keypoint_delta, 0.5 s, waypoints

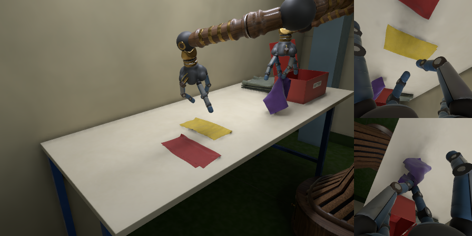R 567 313 1398, 1 100 0, -47 0 88, 0, tips 0 -11 182, 115 0 177, 0 7 182, -115 0 177. L 85 355 1165, 18 94 29, -93 26 -28, 30, tips 0 25 179, 146 0 158, 0 -25 179, -146 0 158. Base. Camera 533, -1 36 93, 100 4 0

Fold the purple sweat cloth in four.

R476516526501501496497501504t500528481i500500500m501460473r500500500 L500500500504499500496501498t500501500i500500500m500500500r500500500 B500500500
